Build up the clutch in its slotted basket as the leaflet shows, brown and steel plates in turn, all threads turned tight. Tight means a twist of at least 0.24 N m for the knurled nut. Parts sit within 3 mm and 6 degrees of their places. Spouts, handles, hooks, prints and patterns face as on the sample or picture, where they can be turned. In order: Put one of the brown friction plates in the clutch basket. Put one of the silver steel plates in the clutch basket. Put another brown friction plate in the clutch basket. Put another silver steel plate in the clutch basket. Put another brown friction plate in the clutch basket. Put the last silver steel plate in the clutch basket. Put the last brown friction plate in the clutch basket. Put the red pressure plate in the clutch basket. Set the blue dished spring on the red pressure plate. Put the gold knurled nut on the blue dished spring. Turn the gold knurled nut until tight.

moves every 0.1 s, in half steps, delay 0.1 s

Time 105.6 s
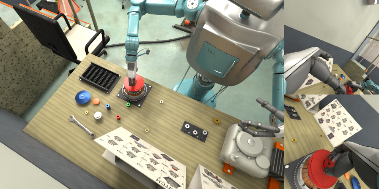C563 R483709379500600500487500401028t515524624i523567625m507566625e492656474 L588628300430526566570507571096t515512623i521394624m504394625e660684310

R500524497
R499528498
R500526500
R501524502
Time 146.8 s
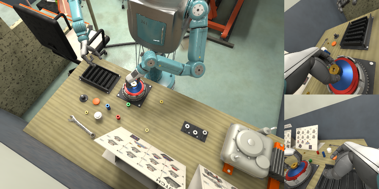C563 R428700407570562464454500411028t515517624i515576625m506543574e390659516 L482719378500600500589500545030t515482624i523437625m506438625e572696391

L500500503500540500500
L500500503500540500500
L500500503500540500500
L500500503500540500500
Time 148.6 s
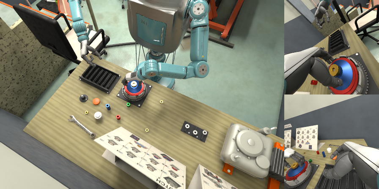C563 R428700407570562464454500411028t515517624i515576625m506543574e390659516 L482719379500600500600500492066t515495624i524414626m506414626e574690386

L477490498
L473492484500490500500
L472498471500480500500
L467498470500476500500t499496500
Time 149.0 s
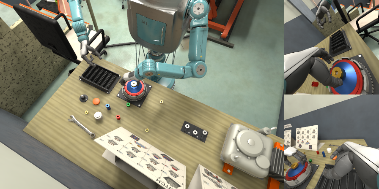C563 R428700407570562464454500411028t515517624i515576625m506543574e390659516 L479718378500600500600500495067t516496624i524414625m506414626e570690385

R500500500 L460498481501476502500t500493501
L460498500500474503500t502492501
L467498517498474501500t505492501
L483500530500474500500t507494500
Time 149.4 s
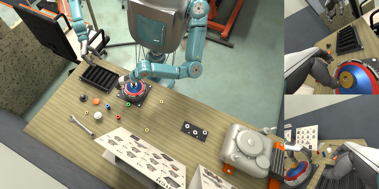C563 R428700407570562464454500411028t515517624i515576625m506543574e390659516 L472718373500600500599500512065t510494624i524414625m506414626e564690386

L499500535500474500500t509499500
L520502530500474500500t508504500
L534504518500474500500t505506500
L543504500502474499500t502509500
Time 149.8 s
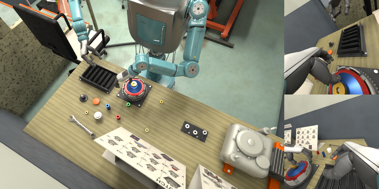C563 R428700407570562464454500411028t515517624i515576625m506543574e390659516 L470717379500600500595501530055t518484624i524414625m506414626e562693388

L542502485500474500500t498509500
L535502467500474500500t495508500
L525502455500474500500t492506500
L507502449500474500500t491501500
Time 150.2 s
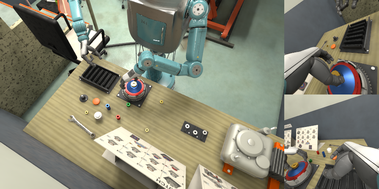C563 R428700407570562464454500411028t515517624i515576625m506543574e390659516 L478718377499600500588500547066t523495624i524414625m506414626e568695390

L489500457500478500500t492496500
L472500471499486498500t495493500
L461500488t499492501
L460498508t503492501
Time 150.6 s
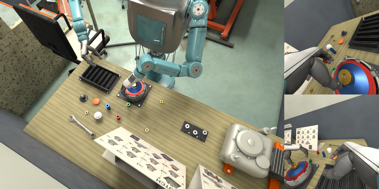C563 R428700407570562464454500411028t515517624i515576625m506543574e390659516 L478718369500600500580499560070t510499624i524414625m506414626e565695389

L465500524t506494501
L480500538t510497501e484504506
L496502545t511502501e498506507
L515502540t509507501
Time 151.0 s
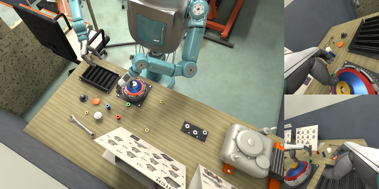C563 R428700407570562464454500411028t515517624i515576625m506543574e390659516 L471718372500600500580500560055t510484624i524414625m506414626e559694390

L532504528t506511500
L539504509t501513500
L540504492t497511500
L532502476500500500500t494508500
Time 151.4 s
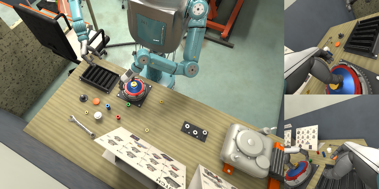C563 R428700407570562464454500411028t515517624i515576625m506543574e390659516 L476718378500600500579500561061t523490625i524414625m506414626e563696391

L520502465t493503499
L500500460t493499499
L484500463t494496500
L468498475t496494500
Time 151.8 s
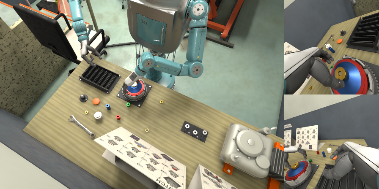C563 R428700407570562464454500411028t515517624i515576625m506543574e390659516 L480718372500600500579500561071t517500624i524414625m506414626e568695390

L460498490t500493500
L460498508t503492501
L467500523t505494501
L477500522t510496501
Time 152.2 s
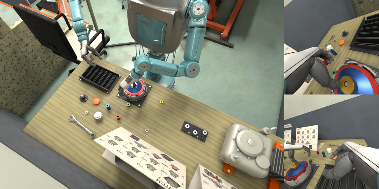C563 R428700407570562464454500411028t515517624i515576625m506543574e390659516 L474718368500600500580500561065t506494623i524414625m506414626e562694389

Lt512501501
Lt509504501
Lt506505500
Lt504506500
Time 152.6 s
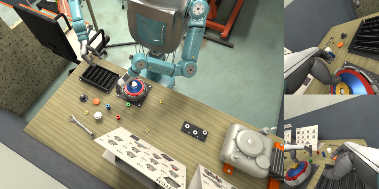C563 R428700407570562464454500411028t515517624i515576625m506543574e390659516 L471718371500600500580500561058t516487624i524414625m506414626e559694390

L501502510t502507500
L504502526t500507500
L511502535t499508500
L524502532t497510500
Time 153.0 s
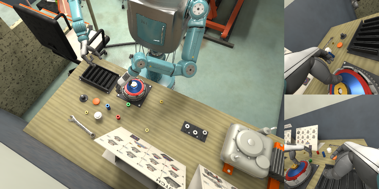C563 R428700407570562464454500411028t515517624i515576625m506543574e390659516 L471718373500600500580500561058t520487624i524414625m506414626e559695390

L534502518t496509500
L540502500t495507499
L537500484t494504499
L527500469t494501499
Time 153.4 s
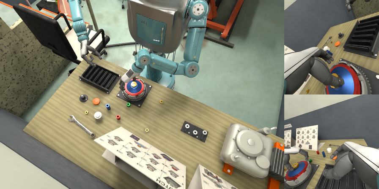C563 R428700407570562464454500411028t515517624i515576625m506543574e390659516 L477718377500600500579500561068t519497624i524414625m506414626e564697392

L510500462t494498500
L493500461t496496500
L478500469t498495501
L465498480t499493501
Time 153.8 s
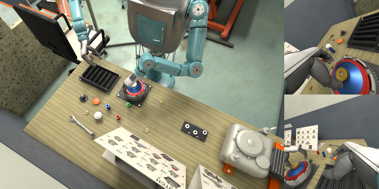C563 R428700407570562464454500411028t515517624i515576625m506543574e390659516 L480719371500600500579500561070t513500624i524414625m506414626e568695390

L460500500t502493501
L462500517t505491501
L471500530t508493501e477500504
L484500543t513495501
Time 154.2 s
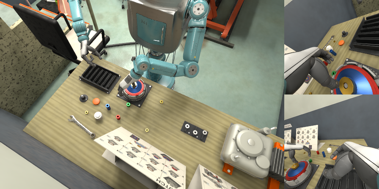C563 R428700407570562464454500411028t515517624i515576625m506543574e390659516 L473719369500600500580500561065t504494623i524414625m506414626e561694390

L499500548t517497501
L512500548
L522500541t524508503
L530500529t527515504
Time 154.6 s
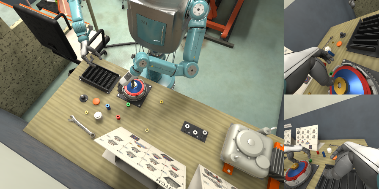C563 R428701407570562464454500411028t515517624i515576625m506543574e390659516 L474719373500600498580501560048t497477620i524414625m506414626e562695390

L531500515t529524504
L527502501t530532504
L515504490t529539502
L500506487t526543500
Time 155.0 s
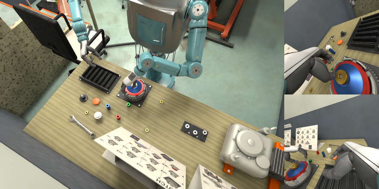C563 R427701407570562464454500411028t515517624i515576625m506543574e390659516 L479718372499600498580502560037t511466621i524414625m506414626e568695390

L484508490t522544497
L467510502t519537494
L458504509t518518493
L457498521t514499498
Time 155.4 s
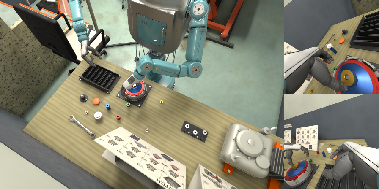C563 R428700407570562464454500411028t515517624i515576625m506543574e390659516 L478719368501600500580499560086t523515621i524414625m506414626e565694389

L464496531t512490501
L482504537t502484504
L504502536t494483504
L522500531t486482505
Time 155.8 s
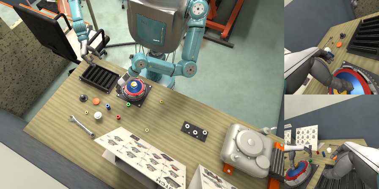C563 R427701407570562464454500411028t515517624i515576625m506543574e390659516 L471719373500600500580500560084t536513619i524414625m506414626e559695391

L531500518t485486504
L537500503t489491502
L538500486t494496501
L539500469t493497500
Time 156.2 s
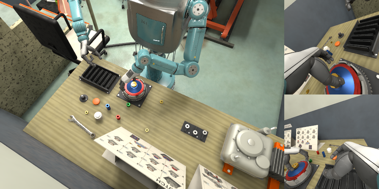C563 R428700407570562464454500411028t515517624i515576625m506543574e390659516 L477719377500600500580500561066t521495625i524414625m506414626e564697392

L532500476t493500500i500504500m500505500
L518502511t496501500e520500499
L506504535t499501500i501500500m500500499
L501502526t500494500i500501500m500501499
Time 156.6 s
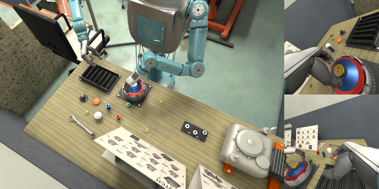C563 R428700407570562464454500411028t515517624i515576625m506543574e390659516 L483719375500600500579500561063t515495625i523417625m506417626e571696391

L501500510t500500499i500502500m500501500
Lt500497500
Lt500496500
Lm500501500
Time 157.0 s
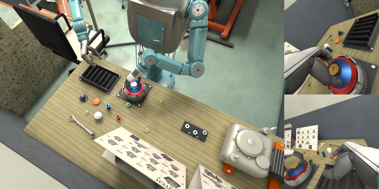C563 R428700407570562464454500411028t515517624i515576625m506543574e390659516 L483719379500600500579500561060t515493624i524419626m506418625e571697392

Lt500499500
Lt500493499i500505499m500505499
Lt500496500i500504500m500504500
Lt500495500i500505500m500505500
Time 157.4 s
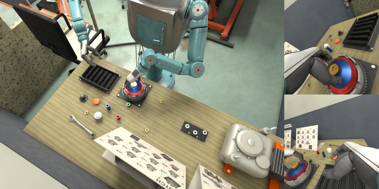C563 R428700407570562464454500411028t515517624i515576625m506543574e390659516 L483719379500600500579500561053t515488625i524420625m506420625e571697392

Lt500496500i500504500m500504500
Lt500496500i500505500m500505500
Lt500496500i500505500m500505500
Lt500496500i500504500m500505500
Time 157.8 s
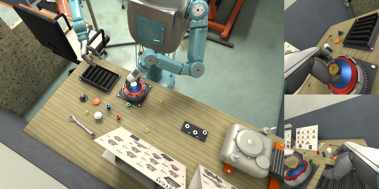C563 R428700407570562464454500411028t515517624i515576625m506543574e390659516 L483719379500600500579500561041t515482624i524426625m506426625e571697392

Lt500496500i500505500m500505500
Lt499500500i500504500m500505500
Li500504500m500505500
Lt500492498i500503499m500503499
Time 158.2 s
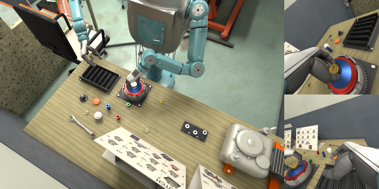C563 R428700407570562464454500411028t515517624i515576625m506543574e390659516 L483719379500600500579500561033t515481625i524432625m506433626e571697392

Lt502474493i499510497m500509496
Lt504461486i498517495m499516493
Lt505459483i497519493m499518491
Lt505459483i497521493m499520491
hold
L499500498500502500500
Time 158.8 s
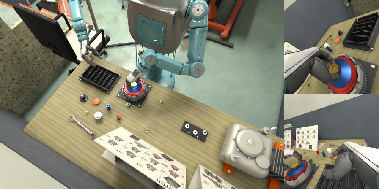C563 R428700407570562464454500411028t515517624i515576625m506543574e390659516 L483719379500600500580500561028t515477624i524433625m505434625e571697392

L499500498500516500500
L499500498500532500500
L499500498500542500500
L499500498500544500500
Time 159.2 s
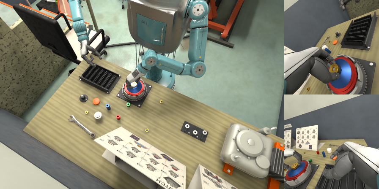C563 R428700407570562464454500411028t515517624i515576625m506543574e390659516 L483719379500600500586500551028t516477624i524434625m504435624e573696391

L500500500500544500500
L500500500501546502500
L499500498501546502500
L499500498500542500500
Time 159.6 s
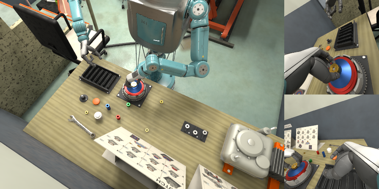C563 R428700407570562464454500411028t515517624i515576625m506543574e390659516 L483719379500600500598500521028t517477624i524433625m504435624e576692388

L499500498498526501500
L500500500498510501500
L500500500500502500500
hold
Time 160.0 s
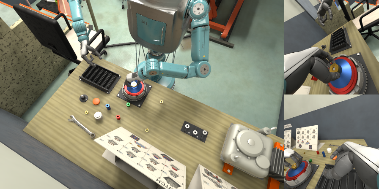C563 R428700407570562464454500411028t515517624i515576625m506543574e390659516 L483719379499600500600501501027t517477624i525433625m504435625e576690386

hold
Lt500476493i498512496m501510496
Lt500498500i500501500m500501500
Lt500501500i500499500m500499500
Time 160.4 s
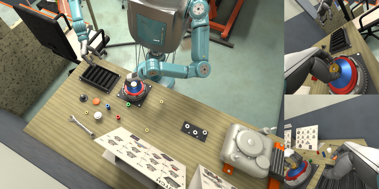C563 R428700407570562464454500411028t515517624i515576625m506543574e390659516 L483719379500600500600500501028t517477624i525433625m505434625e576690386

Lt500501500i500499500m499499500
Lt500501500i500498500m500498500
L500500500t500501500i500498500m500498500
Lt499506500i500492500m501492500
Lt498508499i499491500m501490500
